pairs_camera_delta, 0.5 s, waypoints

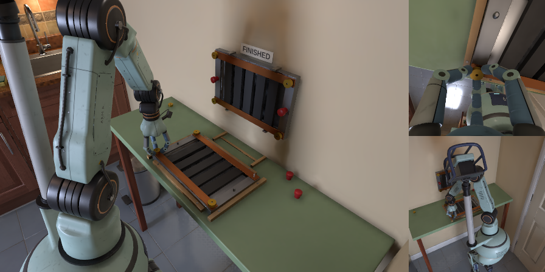R -184 53 997, 1 80 59, 43 53 -73, 20, tips 0 -18 146, 16 9 146, -16 9 146. Base. Camera 677, -2 -80 -59

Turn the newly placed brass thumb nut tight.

position x=-1 y=+0 z=-1 rotation rx=+0.3 ry=+14.3 rz=+10.6 grip=-15 thumb thumb_x=+0 thumb_y=+8 thumb_z=-3 index index_x=-11 index_y=-4 index_z=-5 middle middle_x=+10 middle_y=-8 middle_z=-6 | base forward=+0 left=+0 turn_left=+0.0
